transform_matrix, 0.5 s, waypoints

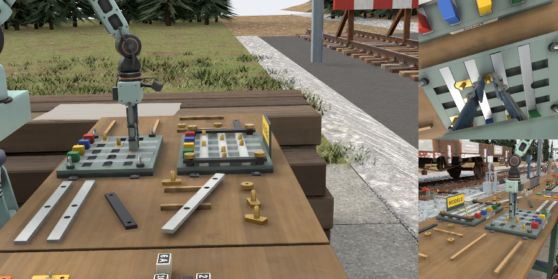R 349 298 47, 0 0 -100, -2 -100 0, 23. Base. Camera 544 -1312 439, 2 97 -24, 100 -2 -2
matrix: 1.000 -0.015 0.003 0.349 -0.015 -1.000 0.000 0.298 0.003 0.000 -1.000 0.047; gripper: 0.023
base: 0.000 0.000 0.000

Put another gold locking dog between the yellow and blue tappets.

matrix: 0.997 0.080 -0.003 0.374 0.080 -0.997 -0.002 0.264 -0.003 0.002 -1.000 0.090; gripper: 0.033
